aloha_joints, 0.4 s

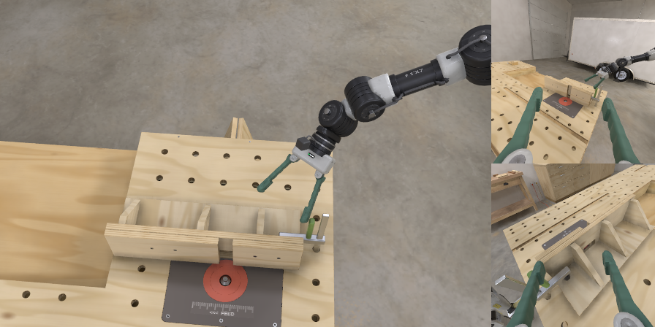R joints 90 70 -96 86 -19 27 -120, 626 -408 162, 48 67 -58, 82 -58 1, 120. L joints 34 40 -12 128 -46 -4 -124, 519 117 344, 48 -86 -14, -87 -48 -3, 124. Torso joints 521. Camera 676 249 1340, 4 -55 -84, -100 -8 1
[0.597, 0.698, -0.207, 2.226, -0.801, -0.075, -2.157, 1.00, 1.577, 1.214, -1.672, 1.499, -0.330, 0.478, -2.090, 0.97, 0.521]

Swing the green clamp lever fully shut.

[0.596, 0.699, -0.206, 2.228, -0.800, -0.075, -2.157, 1.00, 1.663, 1.285, -1.652, 1.497, -0.448, 0.555, -2.112, 0.97, 0.521]
